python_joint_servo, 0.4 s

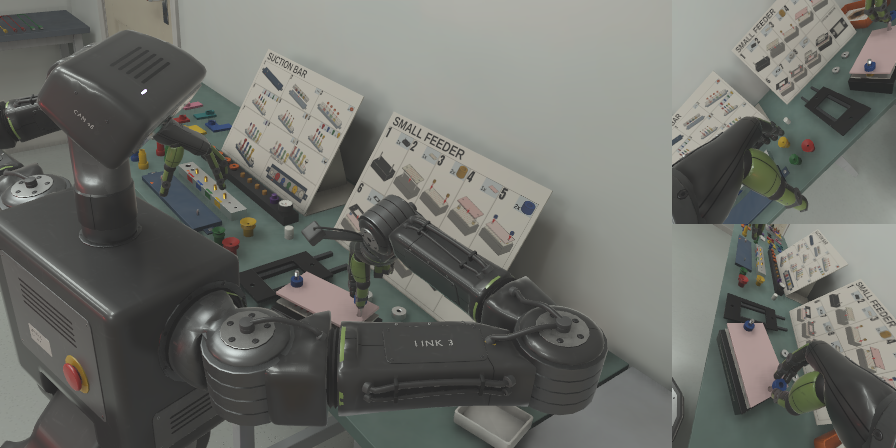R joints 96 51 -89 130 74 -61 38, 394 -85 918, 0 1 -100, 70 71 1, 12, tips 16 32 125, 25 58 126, 6 61 126, -10 43 56, -22 42 51. L joints 98 91 -80 126 94 -69 11, 380 329 966, 0 0 -100, -90 43 0, 96, tips 15 9 124, 21 -103 125, 4 -102 125, -12 -103 122, -28 -102 104. Torso joints 320. Base. Camera -315 -624 1563, 66 56 -50, 67 -74 5
right.servo_j([1.673, 0.898, -1.553, 2.265, 1.295, -1.064, 0.671])
right.gripper.move(0.012)
right.move_thumb(0.016, 0.032, 0.125)
right.move_index(0.025, 0.058, 0.126)
right.move_middle(0.006, 0.061, 0.126)
right.move_ring(-0.010, 0.043, 0.056)
right.move_little(-0.022, 0.042, 0.051)
left.servo_j([1.715, 1.593, -1.395, 2.202, 1.635, -1.198, 0.197])
left.gripper.move(0.096)
left.move_thumb(0.015, 0.009, 0.124)
left.move_index(0.021, -0.103, 0.125)
left.move_middle(0.004, -0.102, 0.125)
left.move_ring(-0.012, -0.103, 0.122)
left.move_little(-0.028, -0.102, 0.104)
torso.move(0.320)
base.move(0.000, 0.000, 0.000)

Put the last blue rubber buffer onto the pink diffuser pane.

right.servo_j([1.674, 0.900, -1.566, 2.267, 1.287, -1.055, 0.673])
right.gripper.move(0.000)
right.move_thumb(0.017, 0.042, 0.122)
right.move_index(0.024, 0.054, 0.124)
right.move_middle(0.006, 0.056, 0.124)
right.move_ring(-0.011, 0.043, 0.055)
left.servo_j([1.717, 1.592, -1.393, 2.201, 1.637, -1.200, 0.198])
left.move_little(-0.028, -0.103, 0.104)
